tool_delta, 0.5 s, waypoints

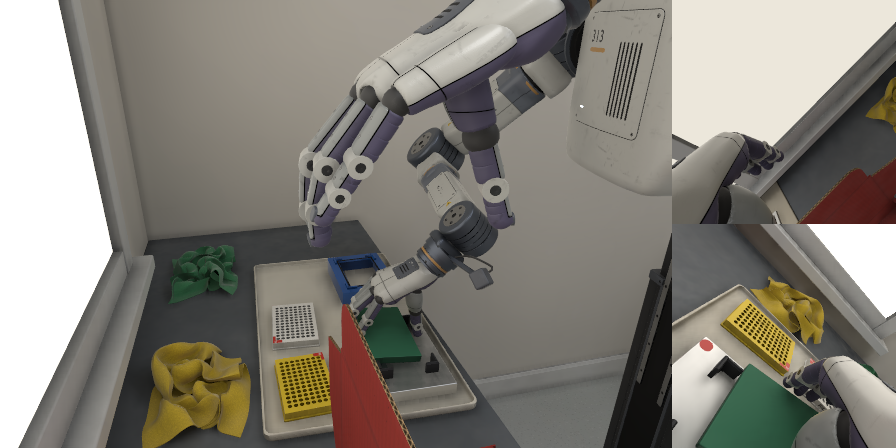R 81 483 676, -15 99 9, -97 -13 -21, 96, tips 15 -10 124, 21 103 125, 4 103 125, -13 104 122, -28 102 103. L 48 114 288, 0 100 0, 100 0 2, 96, tips 15 12 123, 21 -106 124, 4 -106 125, -12 -107 122, -28 -104 102. Base. Camera 535, -1 39 92, 100 1 0

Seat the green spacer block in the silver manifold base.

R500500500500500500483t500509500i500492500m500494500r500490500l500494503 L500500500 B500499500
